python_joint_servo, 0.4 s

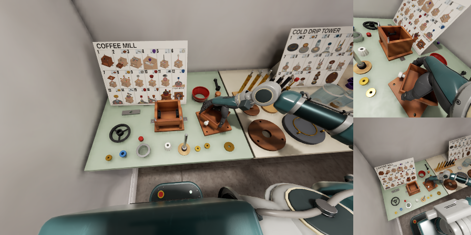R joints 52 82 -63 123 100 -47 0, 403 -187 62, -22 26 -94, 78 62 -1, 88, tips 15 -4 124, 24 99 125, 6 99 125, -10 42 56, -22 41 51. Torso joints 570. Base. Camera 121 -9 518, 54 -3 -84, -7 -100 0
arm.servo_j([0.913, 1.439, -1.095, 2.150, 1.751, -0.826, -0.004])
arm.gripper.move(0.088)
arm.move_thumb(0.015, -0.004, 0.124)
arm.move_index(0.024, 0.099, 0.125)
arm.move_middle(0.006, 0.099, 0.125)
arm.move_ring(-0.010, 0.042, 0.056)
arm.move_little(-0.022, 0.041, 0.051)
torso.move(0.570)
base.move(0.000, 0.000, 0.000)

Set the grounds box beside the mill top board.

arm.servo_j([0.889, 1.450, -1.106, 2.157, 1.755, -0.801, -0.031])
arm.gripper.move(0.073)
arm.move_thumb(0.016, 0.030, 0.125)
arm.move_index(0.023, 0.081, 0.127)
arm.move_middle(0.006, 0.080, 0.124)
arm.move_ring(-0.011, 0.042, 0.056)
arm.move_little(-0.021, 0.041, 0.051)
